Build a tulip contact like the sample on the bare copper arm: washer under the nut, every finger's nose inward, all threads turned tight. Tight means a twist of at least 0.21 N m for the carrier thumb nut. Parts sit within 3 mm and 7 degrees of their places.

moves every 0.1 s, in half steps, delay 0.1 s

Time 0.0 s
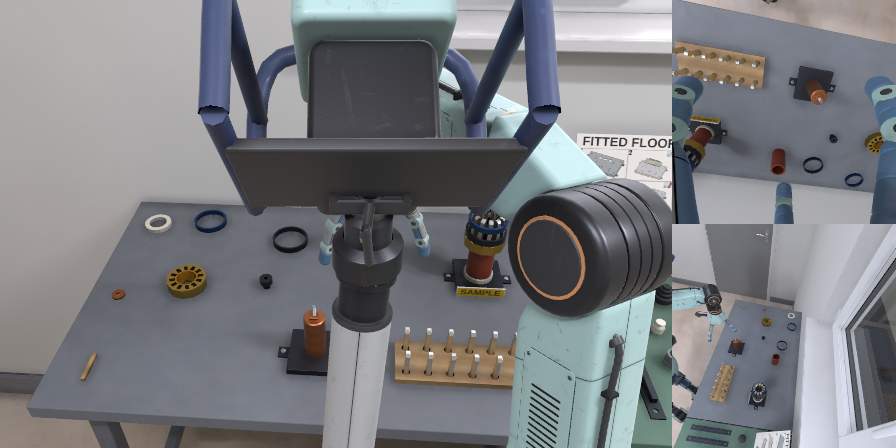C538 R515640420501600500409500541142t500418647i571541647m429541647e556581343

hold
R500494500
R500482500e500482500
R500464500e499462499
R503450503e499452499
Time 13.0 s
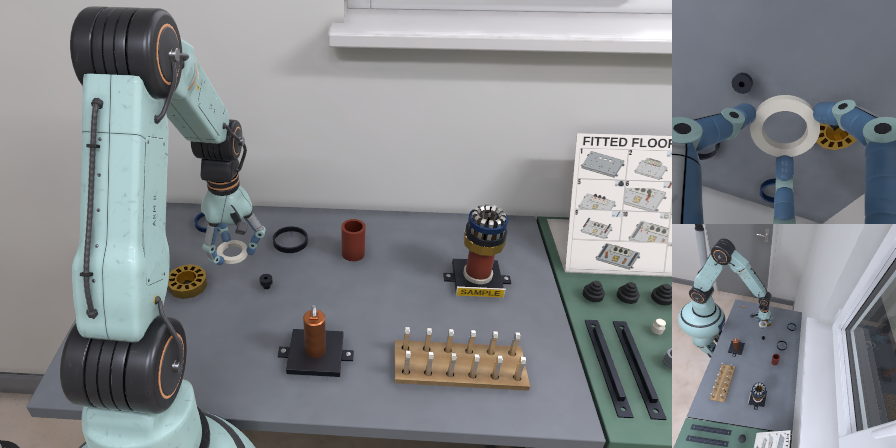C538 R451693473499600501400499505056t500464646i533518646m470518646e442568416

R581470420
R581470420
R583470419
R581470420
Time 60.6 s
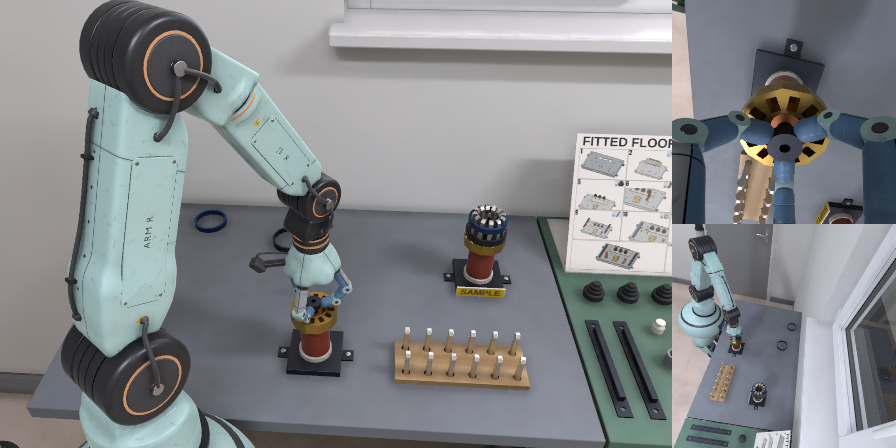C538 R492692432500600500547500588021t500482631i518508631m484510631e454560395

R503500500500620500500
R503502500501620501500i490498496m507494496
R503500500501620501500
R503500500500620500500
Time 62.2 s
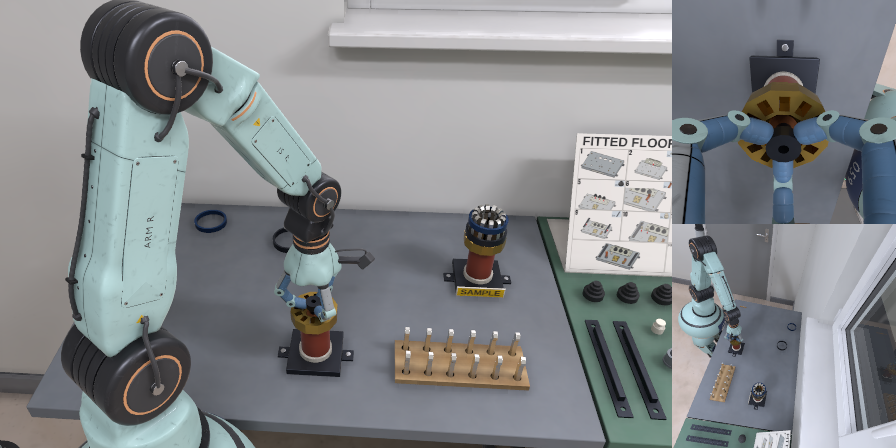C538 R492692432500600500447500415021t500481631i516509631m483509632e454561395

hold
R500500500500500500500
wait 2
Ri493497496m508494494
Rt500505498i494497497m507495495
Rt500502499i497499499m503498498
R501502499500498500500t500499500i500501500m500500501
R501502499500496500500t500497500i502502500m498501500
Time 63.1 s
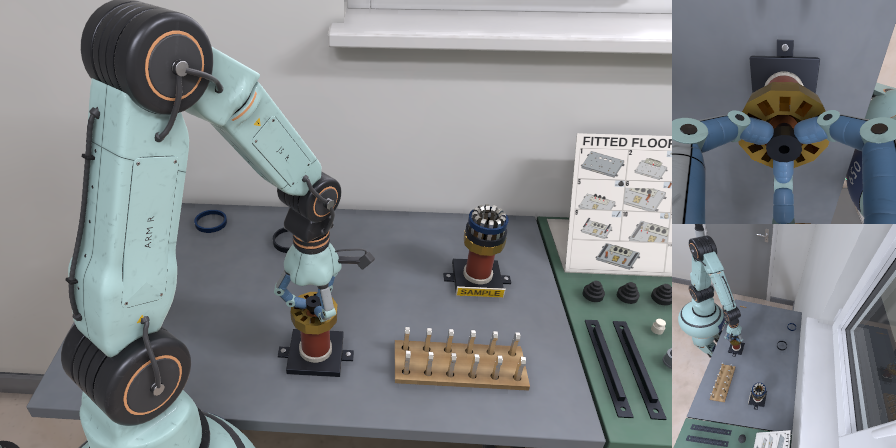C538 R492692432500600500447500415023t500481631i517509632m482510632e454561395

R500502500500494500500t500497500i503502500m498501500
R500502500500458500500
R500500500500412500500m499501500
R500500500500388500500
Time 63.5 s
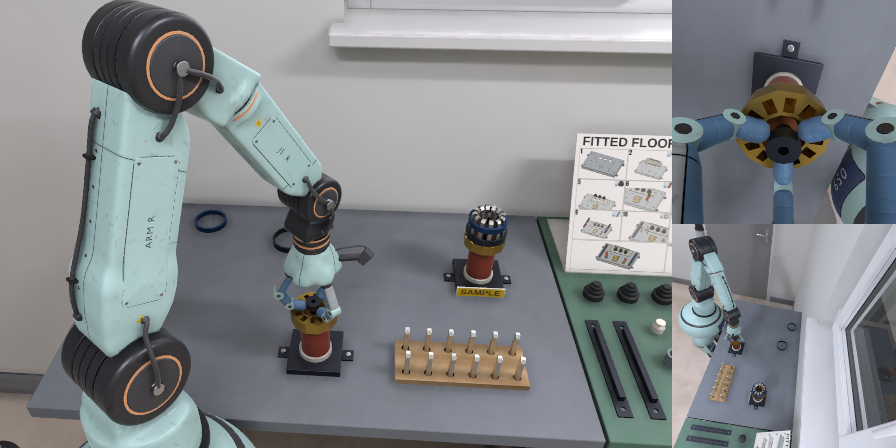C538 R492692432500600500478500403028t500478631i519511632m480511632e454561395

R500500500500382500500
R500500500500378500500t500499500
R500498500500380500500i501501500
R500498500500382500500
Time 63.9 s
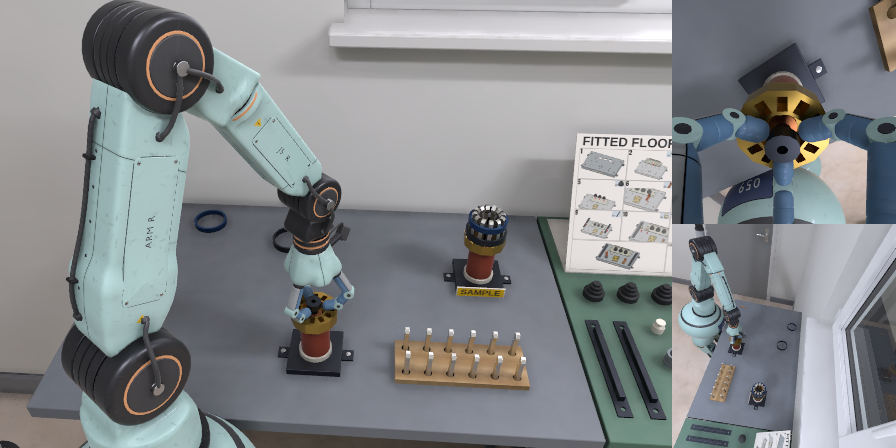C538 R492692432500600500562500421029t500477631i520511632m480511632e454561395

R500500500500382500500t500499501i501501501
R500500500500382500500m499501500
R500500500500382500500
R500500500500380500500
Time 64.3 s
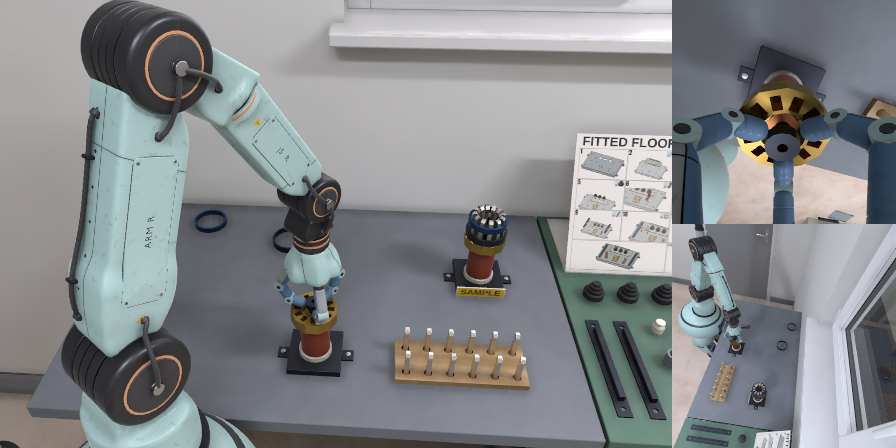C538 R492692432500600500600500498031t500476632i521512632m479512632e454561395

R500500500500380500500
R500500500500380500500
R500500500500380500500
R500500500500380500500
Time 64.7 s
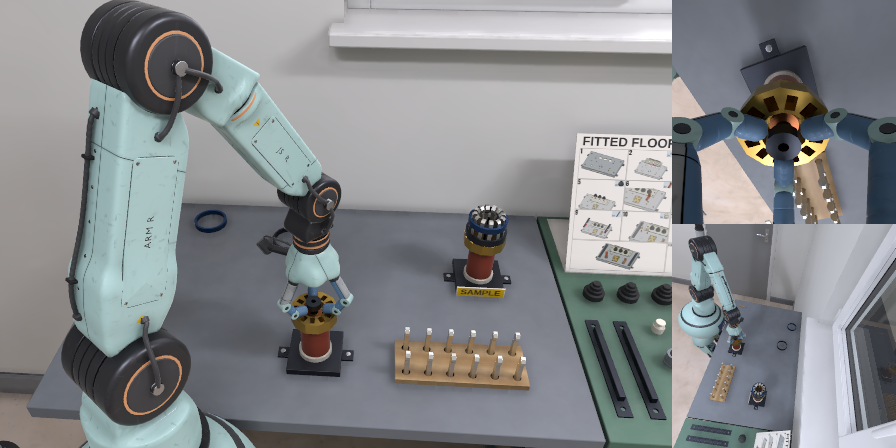C538 R492692432500600500564500577032t500476632i521512632m479512632e454561395

R501500499500382500500
R501500499500380500500
R500500500499382499500
R500500500499382499500
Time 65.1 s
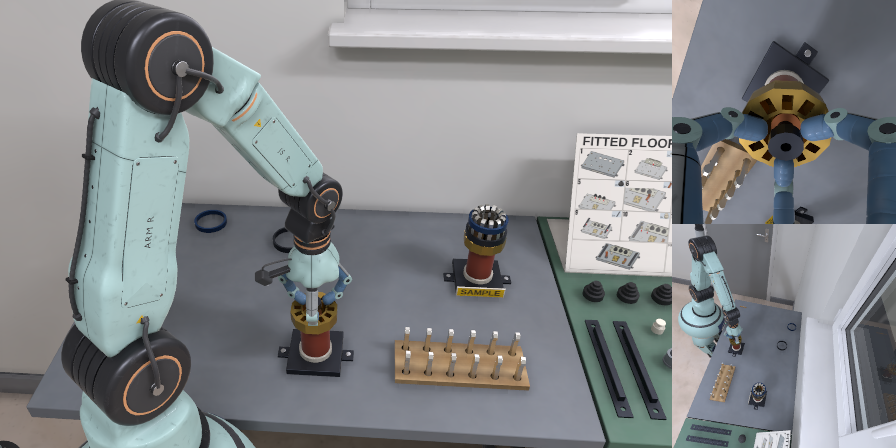C538 R492692432500600500481500598032t500476632i521512632m479512632e454561395

R500500500500380500500
R500500500500380500500
R500500500500382500500
R500500500500380500500
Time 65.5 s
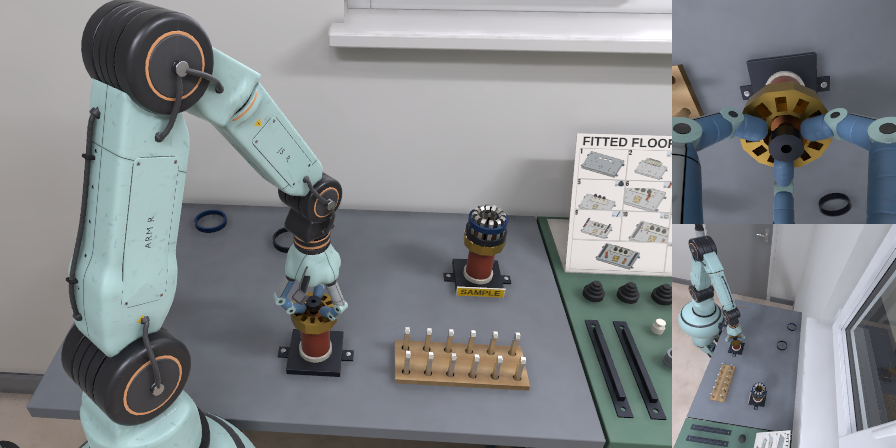C538 R492692432500600500412500547032t500476632i521512632m479512632e454561395

R500500500500380500500
R500500500501380499500
R500500500501384499500
R500498500500422500500
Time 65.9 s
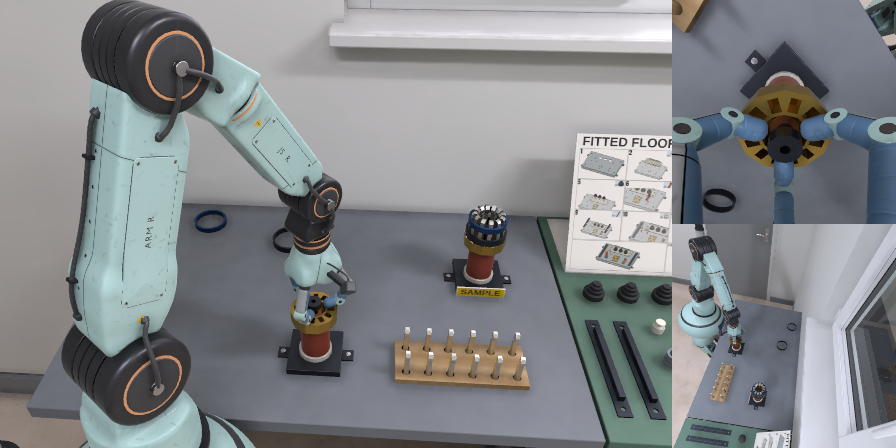C538 R492692432500600500408500461032t500476632i521512632m479512632e454561395

R500500500500468500500
hold
R500500500500500500500
Rt500504500i497498500m503499500
Rt500505500i496497500m504498500
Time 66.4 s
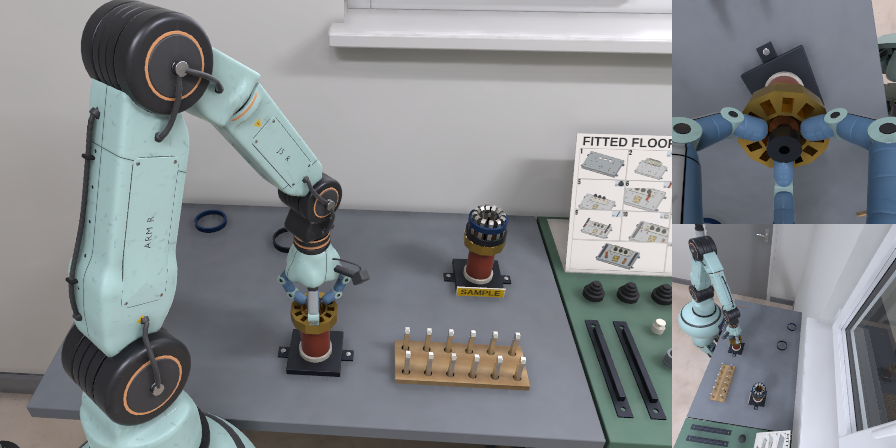C538 R492692432500600500415500448032t500477632i521512633m479512632e454561395

R500500500500502500500i496497500
Rt500499500i499500500m501500500
R500500500500506500500t500500499i497499498m503498498
R500500500500540500500t500503498i494497496m506496496
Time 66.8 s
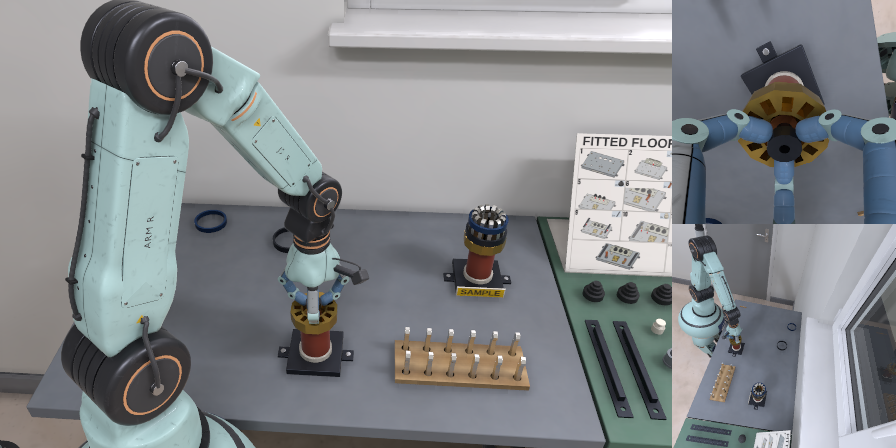C538 R492692432500600500414500449026t500480632i517510633m481511633e454561395

R500500500500582500500t500504497i494496495m507496495
R500500500500604500500t500503498i496498497m505497497
R501500501500608500500i494498497m505496497
R501500501500612500500t500504498i493498496m506495496
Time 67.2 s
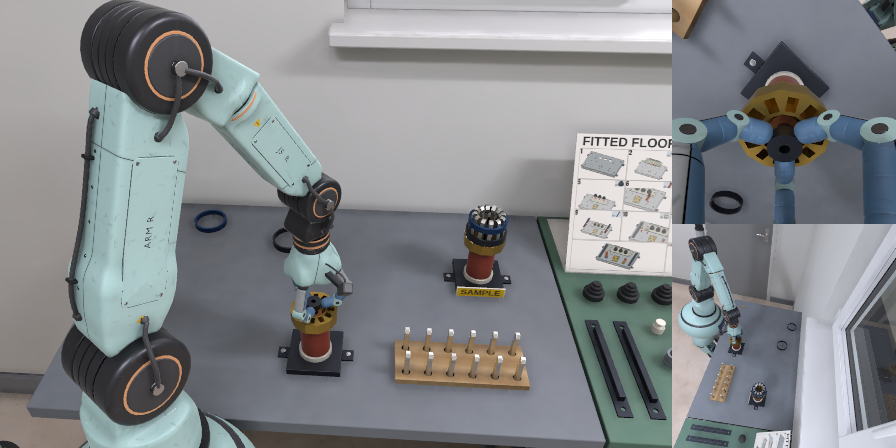C538 R492692432500600500400500496023t500481631i517509631m483511631e454561395

R501500501500612500500i492497495m507495496
R501498501500610500500t500505497i491496494m507495495
R501498501501612501500
R501500501501612501500
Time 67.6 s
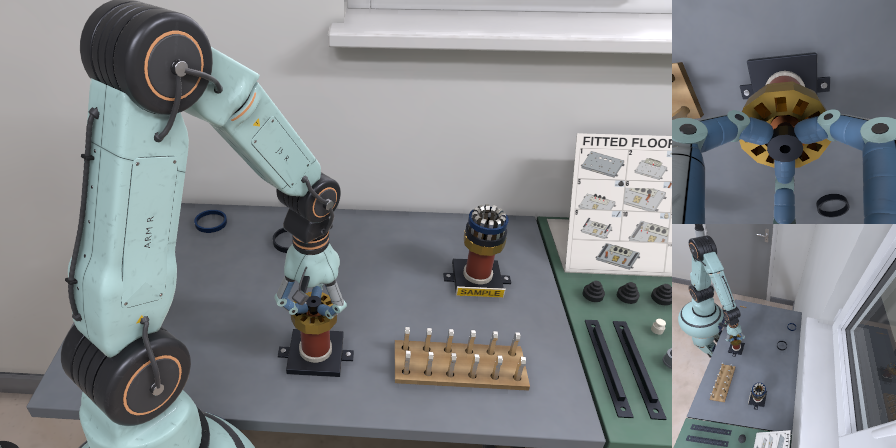C538 R492692432501600500430501571022t500481631i517509631m484510631e454561395

R503500500499610501500
R501498501499612501500
R501498501500612500500i490497495m506495496
R503498500501612499500
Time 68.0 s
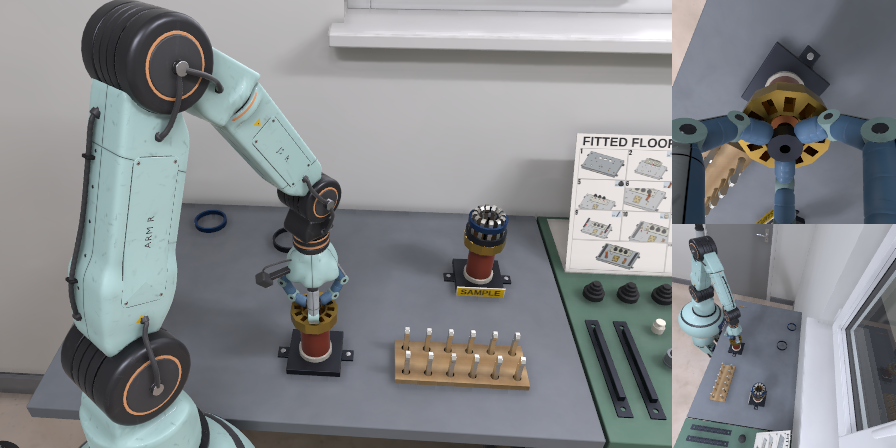C538 R492692432500600499506501600022t500481631i517508631m484510631e454561395

R503498500500612500500
R503498500501612501500
R503500500501610501500
R503500500500612500500
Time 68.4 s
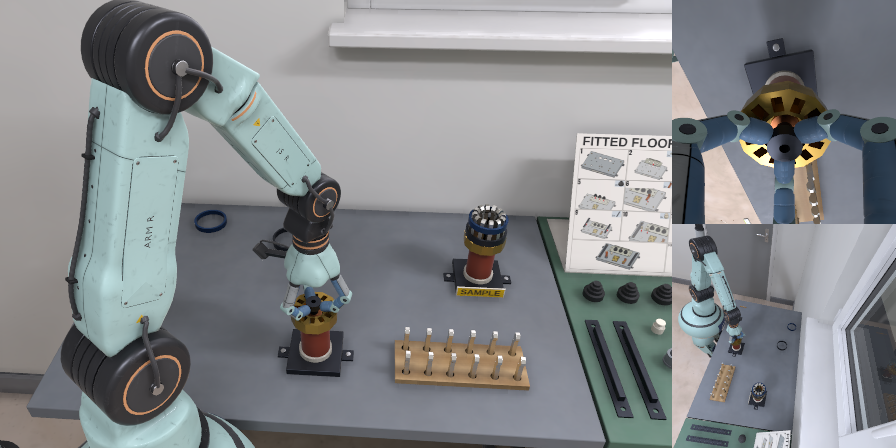C538 R492692432500600500578500563022t500481631i517508631m484510631e454561395

R503498500500612500500
R503498500500610500500
R503500500500610500500
R503500500500612500500
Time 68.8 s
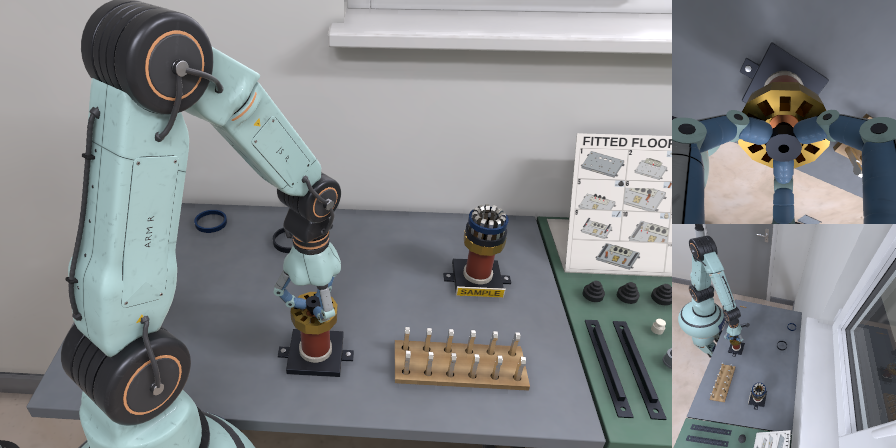C538 R492692432500600500597500475022t500481631i516508631m483509631e454561395

R503498500500612500500
R501498499500610500500
R501500499500612500500
R501500499500610500500
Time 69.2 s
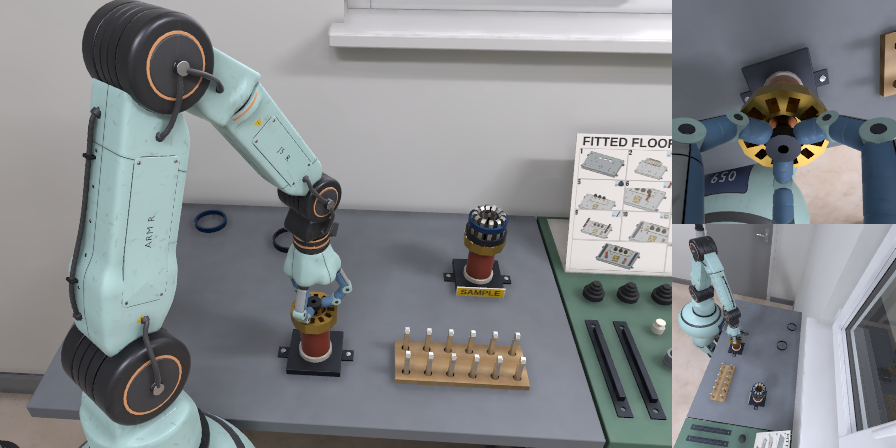C538 R492692432500600500547500412022t500481631i516508631m483509631e455561395

R501498499500612500500
R501498499500612500500
R501500499500608500500
R501500499500574500500
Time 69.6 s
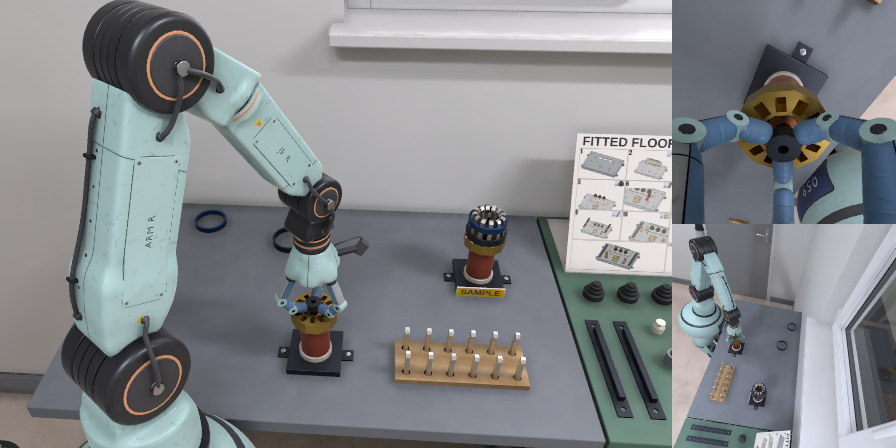C538 R492693432500600500467500406022t500481631i515509631m482509631e455561395

R500498500500530500500
hold
Ri493497496m507497496
Rt500502499i496499498m504499498
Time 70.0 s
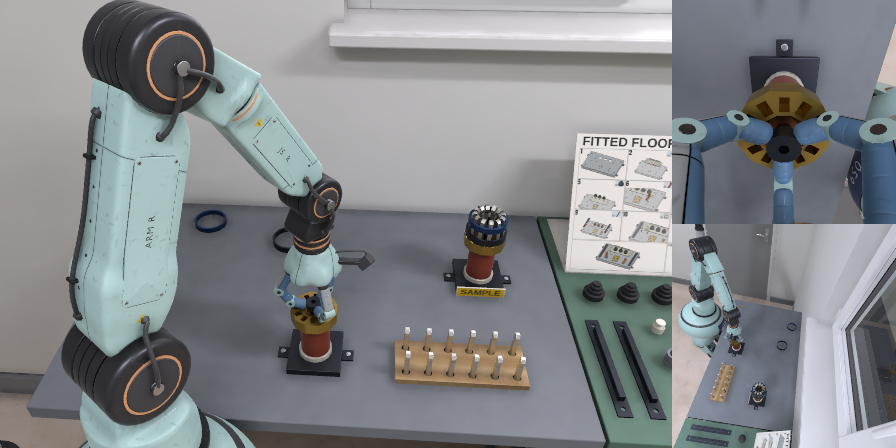C538 R492692432500600500446500416022t500481631i516509631m482510631e455561395

Rt500501499i498499499m502499499
R501500499500498500500t500499500i500500499m499500500
Rt500497500i502501500m498501500
R500500500500494500500m498501500
R500500500500458500500
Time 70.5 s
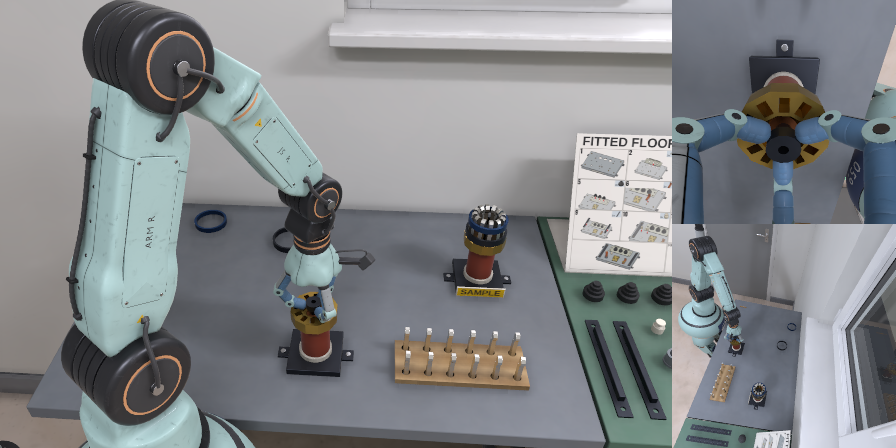C538 R492692432500600500447500415026t500478631i517510631m480510632e455561395

R500500500500412500500
R500500500501388499500
R500500500501380499500i502501500m501500500
R500500500500382500500t500499501m500501500
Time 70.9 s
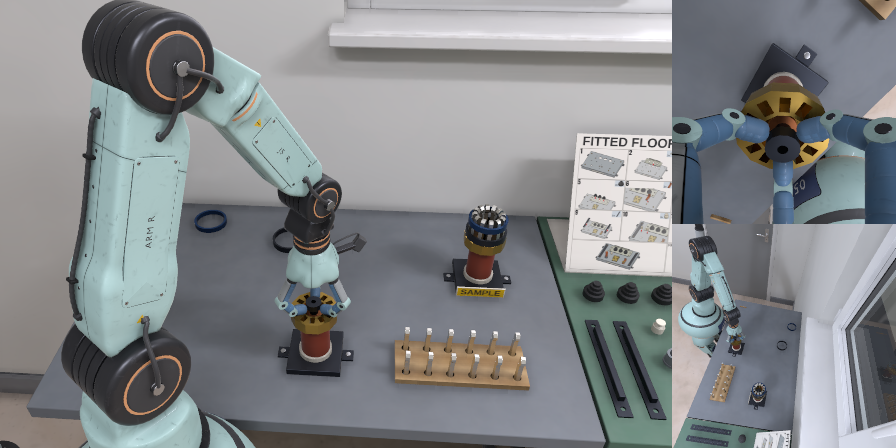C538 R492692432500600500510500400028t500478631i518510632m479511632e454561395

R500500500500382500500i502501501m500501501
R500500500500380500500t500499501
R500498500500380500500i501501501
R500500500500382500500
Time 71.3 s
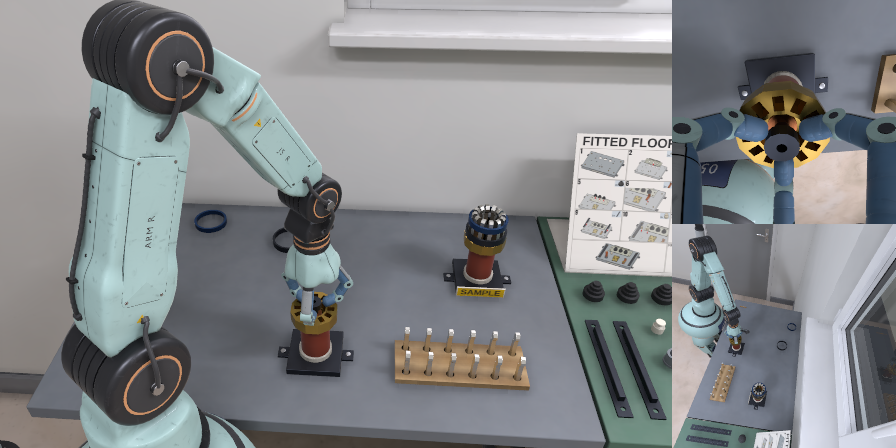C538 R492692432500600500584500445031t500477632i520511632m479512632e454561395

R500500500500382500500
R500500500500382500500
R500500500500380500500
R500500500500382500500
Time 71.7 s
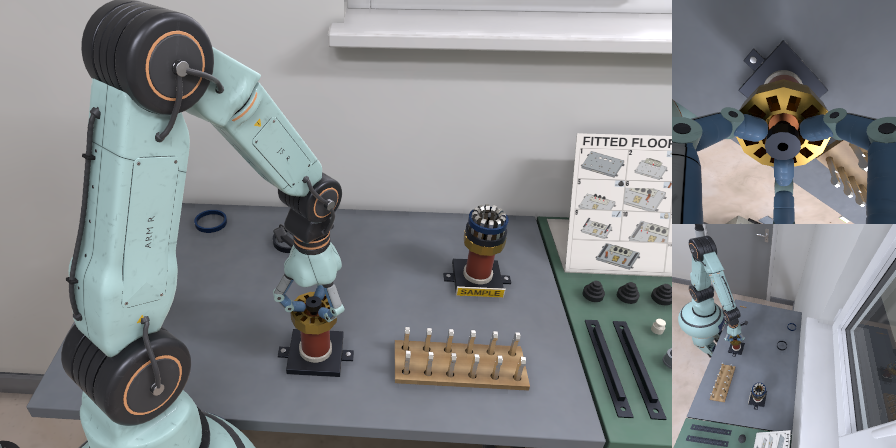C538 R492692432500600500591500541031t500476632i520512633m479512633e454561395

R500500500500382500500
R500500500500380500500
R500500500500380500500
R500500500500382500500
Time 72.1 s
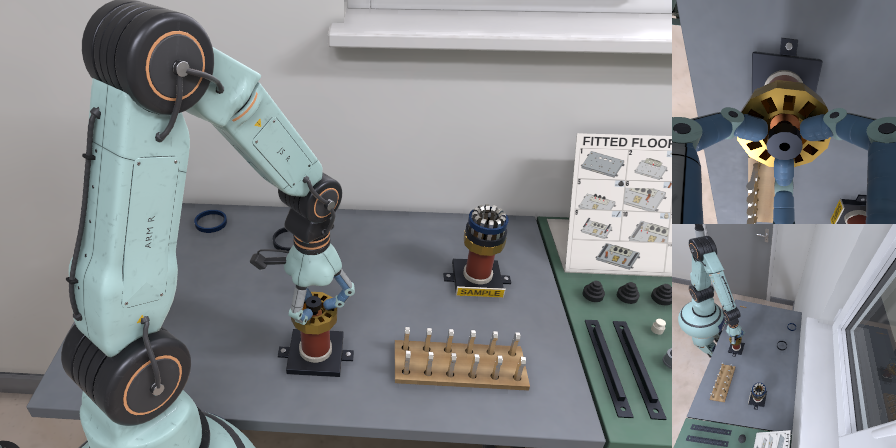C538 R492692432500600500535500593031t500476632i520512633m479512633e454561395

R500498500501382499500
R500498500501382499500
R500500500499380499500
R500502500499380499500
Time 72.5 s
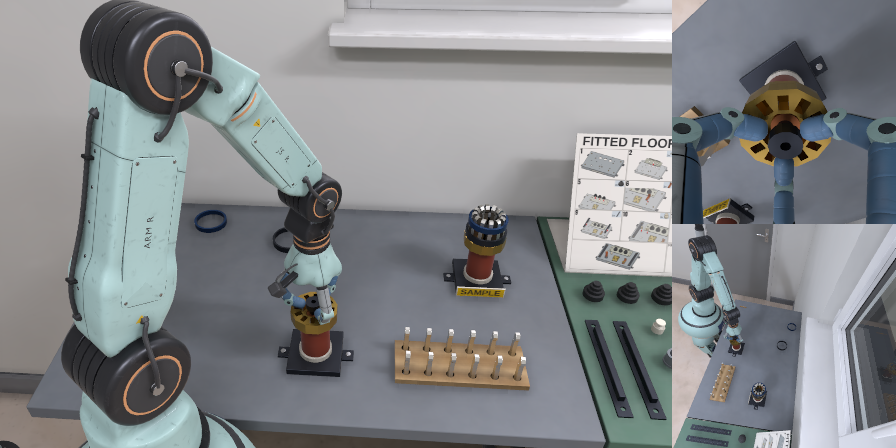C538 R492692432500600500441500581031t500476632i520512633m479512633e454561395

R501500501500380500500
R500500500500382500500
R500500500500380500500
R500500500500380500500
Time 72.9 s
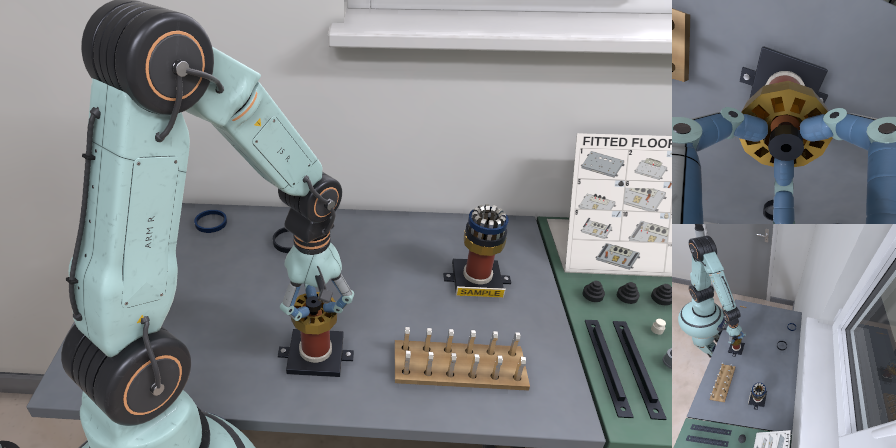C538 R492692432500600500400500505031t500476632i520512633m479512633e454561395

R500498500500382500500
R500500500500420500500
R500500500500468500500
hold
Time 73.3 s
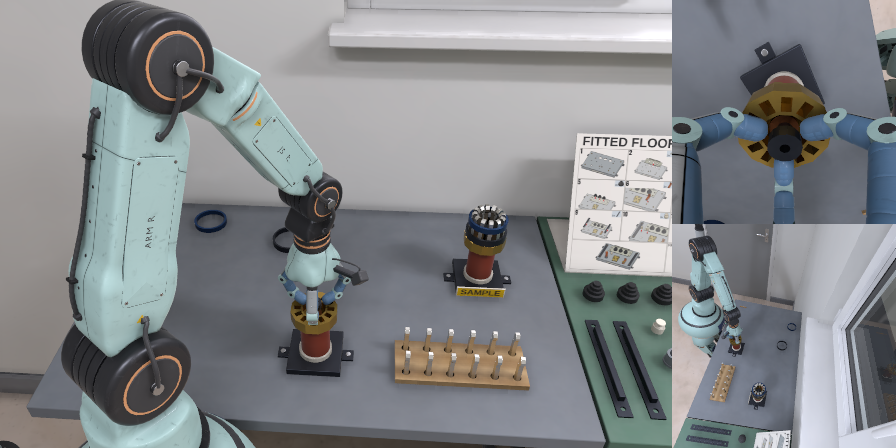C538 R492692432500600500414500449031t500476632i520512633m479512633e454561395

hold
R500500500501502499500t500504500i497498500m503498500
R500500500500504500500t500505500i496498500m504498500
Ri496498500m504498500
